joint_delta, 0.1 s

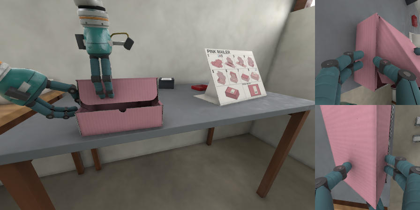R joints 119 34 -84 83 -91 81 77, 549 23 131, 19 -1 -98, -98 3 -19, 62, tips 0 -39 146, 12 40 146, -12 40 147. L joints 120 71 -123 109 -74 2 -36, 567 125 73, 42 -62 -66, -4 -74 67, 17, tips 0 19 146, 12 -15 146, -12 -16 147. Torso joints 412. Base. Camera 187 -25 201, 90 -26 -35, -28 -96 0

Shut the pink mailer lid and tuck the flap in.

R494492502471505499476497t500501501i500498501m500498500 L497486495490501509502484t500492499i500500500m500500500 T499 B500500500
